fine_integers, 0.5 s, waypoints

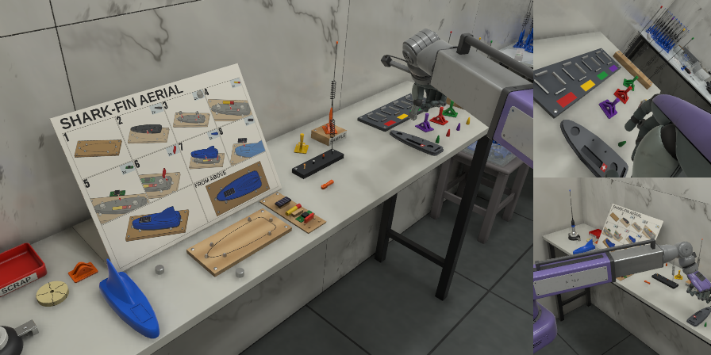R 643 -425 92, 0 4 -100, 3 -100 -4, 33, tips 15 12 111, 15 83 112, 6 37 86, -9 31 78, -18 32 69. Base. Camera 161 682 629, 57 -62 -54, -73 -68 0
64253,-42524,9214,-31024,-527,-71,3258,1530,1225,11079,1509,8312,11177,604,3655,8642,-900,3139,7780,-1825,3212,6899,0,0,0

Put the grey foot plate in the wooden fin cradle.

64189,-43725,8339,-31096,334,39,3339,1488,1153,11090,1494,8346,11188,605,3669,8671,-893,3132,7804,-1822,3204,7087,1,-8,-1
